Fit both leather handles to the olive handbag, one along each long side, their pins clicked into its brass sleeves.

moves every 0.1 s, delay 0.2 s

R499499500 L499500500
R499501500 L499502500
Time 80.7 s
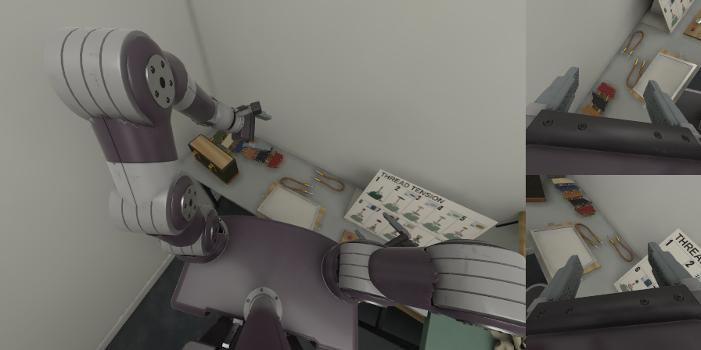C562 R591665292473542587580460544094e610571241 L504628358568569527496540408094e462535299

R499506500e500507500 L499506500e500506500
R499512500e499513500 L499512500e500513499
R499518500e500519500 L499518500e500519499
R499523500e502524499 L499523500e500522502
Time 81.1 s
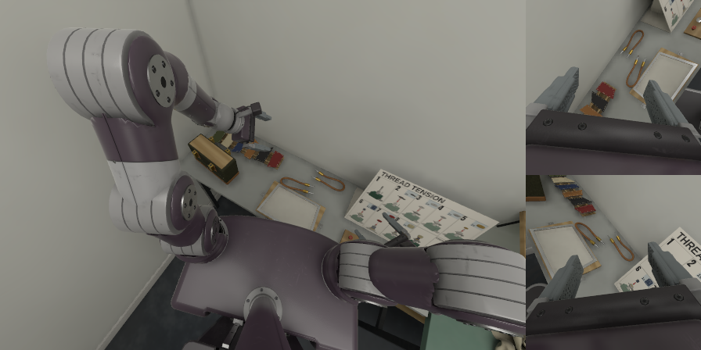C562 R591665292473542587580460544094e610572241 L504629358567569527496539408094e462535299

R499526500e503527499 L499526500e500524504
R500523500e501524500 L499523500e500522502
R500520500e499520500 L499520500e500521500
R499519500e499520500 L499520500e500521499
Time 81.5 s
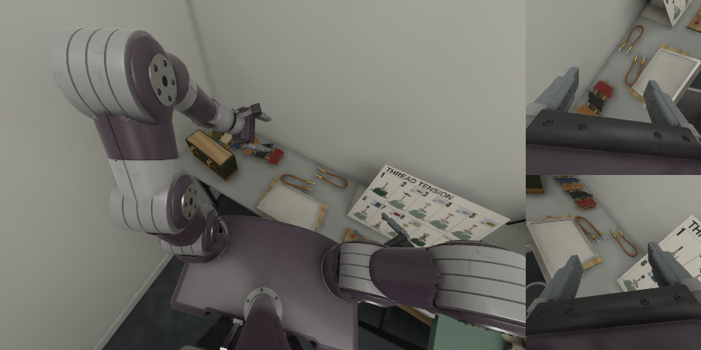C562 R591666292473542587580460544094e611573241 L504630358567569527496540408094e462536300

R498522499e500522500 L499522499e500522500
R499522499e500522500 L499522499e500522500
R499520500e500520500 L499520500e500521499
R499520500e500521500 L499521500e500522500
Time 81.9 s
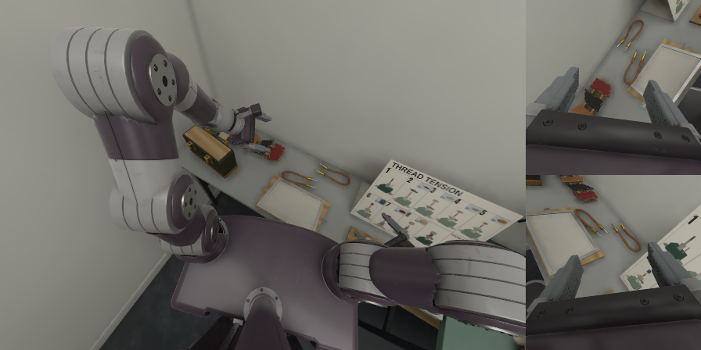C562 R591666292473542587580460545094e611573241 L504630358567569527496540408094e462536300

R499520500e500521500 L499521500e500521500
R499521500e500521500 L499521500e500521500
R499520500e499520500 L499519500e500521499
R500518500e498519500 L499519500e500521498
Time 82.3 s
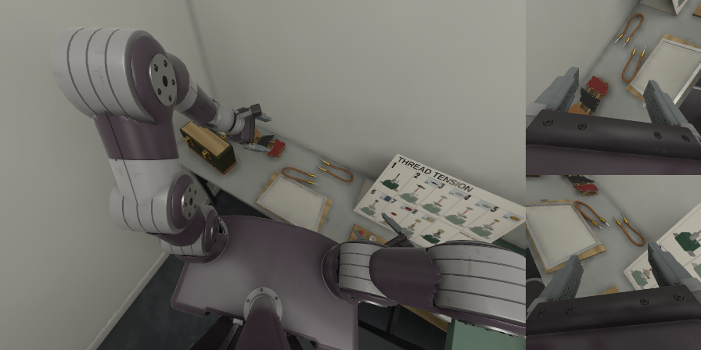C562 R591666292473542587580460544094e611573241 L504630358567569527496540408094e462536300

R500513500e497514501 L499514500e500519495
R499508500e498508501 L499508500e500511496
hold
hold
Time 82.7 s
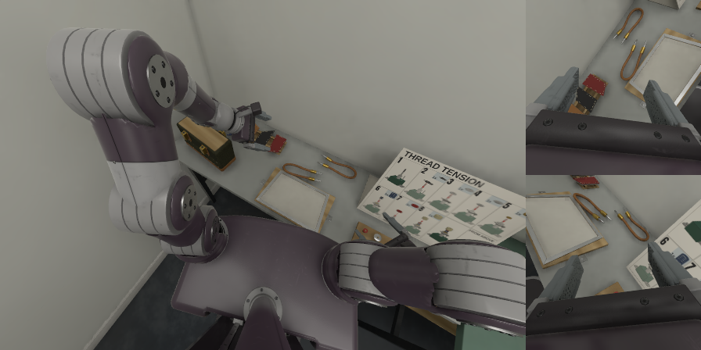C562 R591664292473542587580460544094e610571241 L504628358567569527496540408094e462535299

hold
hold
L510507499498500499460
L523514499497499499460
L535521499496499499460
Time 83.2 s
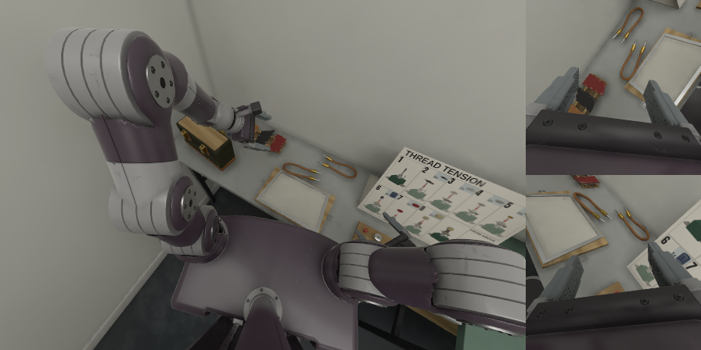C562 R591665292473542587580460545094e610571241 L505629358568569527496539408091e463536300

L542525497494499498476
L546528497493499497500
L548529497493498497500
L548530497494498497500
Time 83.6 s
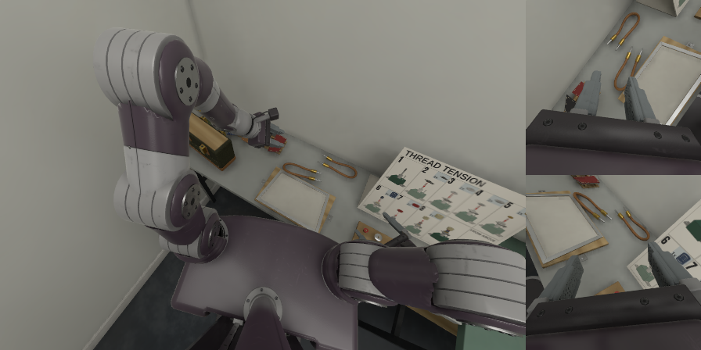C562 R591665292473542587580460544094e610571241 L521638358568570522498532405030e472542310

L548529497494499497500
L548529497493499497500
L548529497493498498500
L548528497494498498500
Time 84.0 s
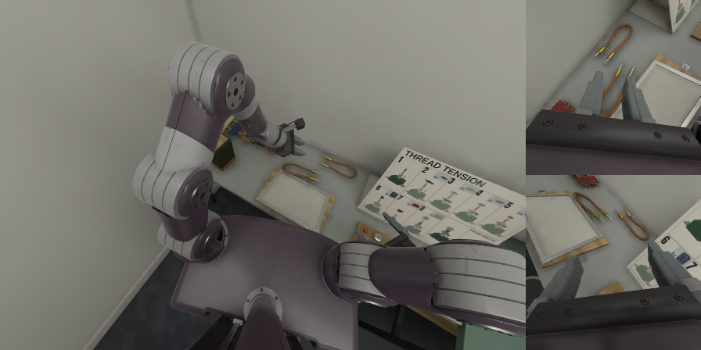C562 R591665292473542587580460544094e610571241 L542652357570569516501522402030e486553319

L548528497494498497500
L548529497494498497500
L548529497493498497500
L548528497493499497500
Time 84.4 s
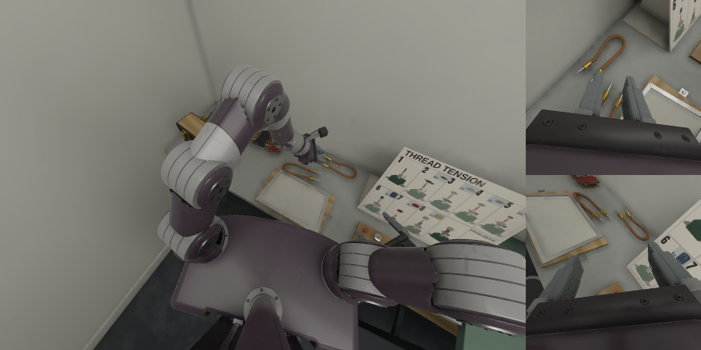C562 R591665292473542587580460544094e610571241 L563665356572569511503512401030e501566323

L547529497494499497500
L540531498496498498500
L532533498497498498500
L521528499
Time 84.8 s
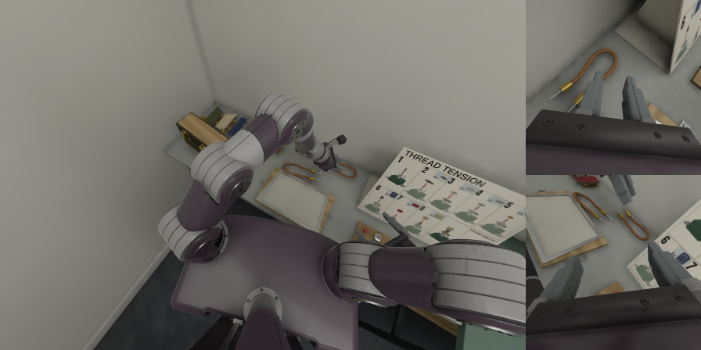C562 R590665292473542587580460544094e610571241 L584678355573568505505502400030e514583325

L511521500
L503511500
L500503500
hold
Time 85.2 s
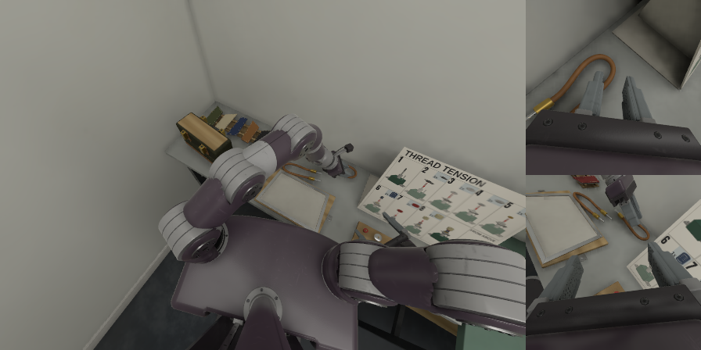C562 R590665292473542587580460544094e610571241 L592689354574567504506500400030e518594325

L499499500500500500500
hold
hold
hold
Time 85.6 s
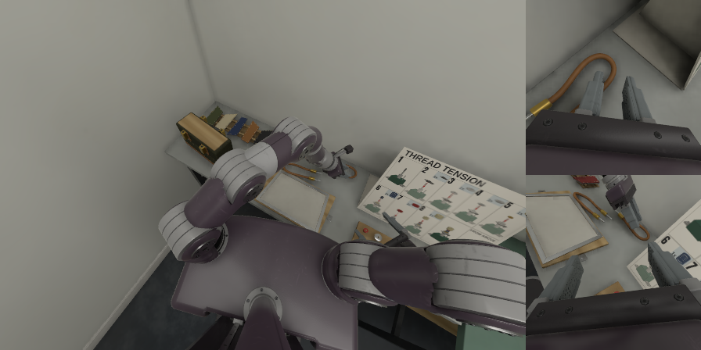C562 R590665292473542587580460545094e610571241 L592689355574567505506500400030e518594325

hold
L498498499
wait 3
L509503499
L518507499
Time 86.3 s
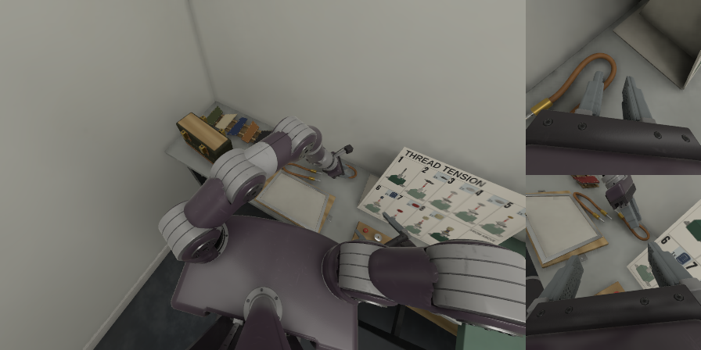C562 R590665292473542587580460545094e610571241 L592689355574567505506500400030e518594325

L522511499
L522512499
L516513500
L509513500
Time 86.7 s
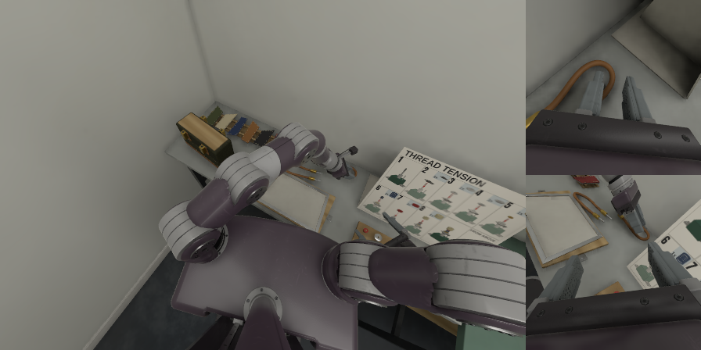C562 R590665292473542587580460544094e610571241 L600693354574567505506500400030e522602324

L503510500
L499507499
L499505500
L499506499
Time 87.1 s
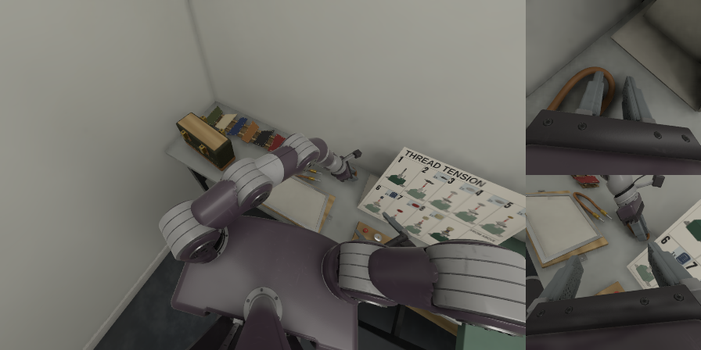C562 R590665292473542587580460544094e610571241 L603698355574567505506500400030e523608323

hold
L499503499
hold
hold
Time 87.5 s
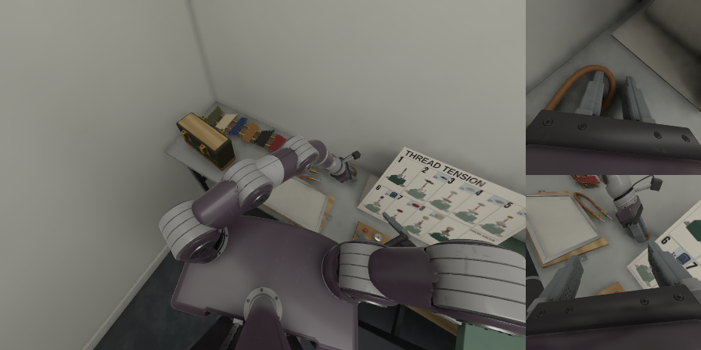C562 R591665292473542587580460544094e610572241 L604700355575566505506500400030e523610324

R499499500 L499503499500500500470
hold
hold
hold
